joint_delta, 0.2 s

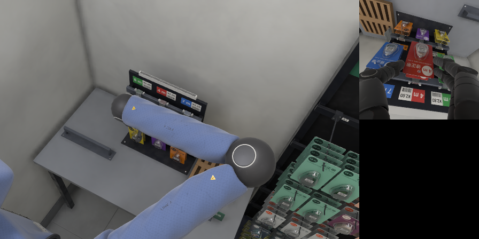R joints 128 34 -116 130 -69 -12 84, 716 -124 376, 55 1 -84, -14 99 -8, 70, tips 0 -47 175, 15 43 177, -15 48 177. Torso joints 631. Base. Camera 31 -493 1533, 53 20 -82, 45 -89 8

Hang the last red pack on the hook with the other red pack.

R498499500497501498498485t500503499i500500500m500495499 B500500500
